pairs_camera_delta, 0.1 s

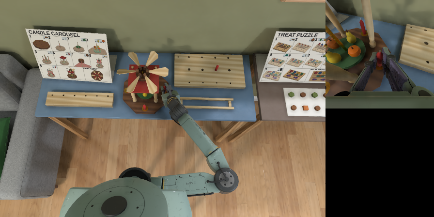R 11 -114 1276, -26 -54 80, 95 -30 11, 12. Base. Camera 1236, 0 -33 -94

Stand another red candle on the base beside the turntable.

position x=+0 y=+3 z=+8 rotation rx=+0.0 ry=+0.0 rz=+0.0 grip=-5 | base forward=+0 left=+0 turn_left=+0.0
